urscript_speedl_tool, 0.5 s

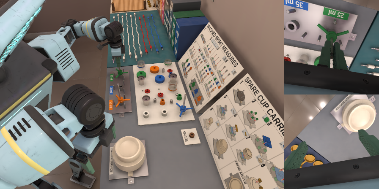R -138 517 279, 0 100 0, 41 0 91, 110. L -159 659 892, -1 100 0, -9 0 100, 7. Base. Camera 755, -3 71 70, 100 4 0

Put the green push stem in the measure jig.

speedl(in_tool([0.000, 0.000, 0.000, 0.00, 0.00, 0.00]), a=5) # right
rq_move(0) # right
speedl(in_tool([0.000, 0.000, 0.003, 0.00, 0.00, 0.00]), a=5) # left
rq_move(185) # left
set_base([0.000, 0.000, 0.000])
